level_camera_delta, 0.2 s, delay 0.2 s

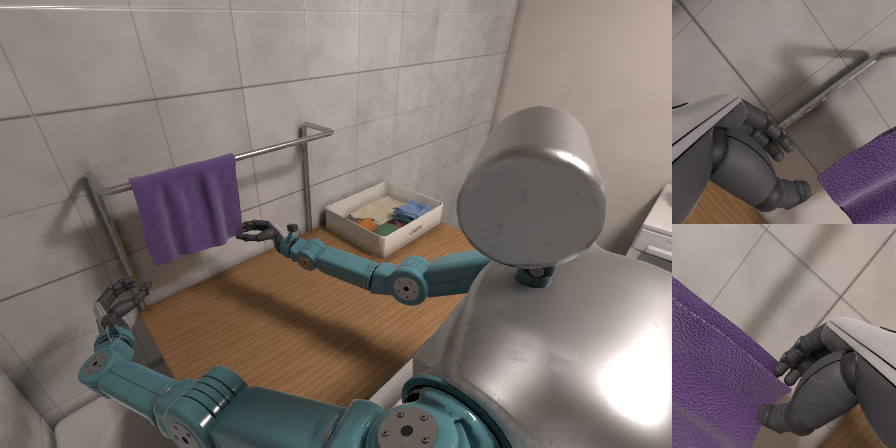R -277 512 815, -99 -7 -12, -13 5 99, 34, tips 15 22 125, 21 72 125, 4 72 125. L -472 518 596, 27 -8 96, 96 -7 -27, 34, tips 15 -22 125, 21 -72 125, 4 -72 125. Base. Camera 762, -1 51 86, 100 1 0

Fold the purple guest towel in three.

R486501488500500500500t500500500 L500500500500500500501t500501500i500500500m500500500
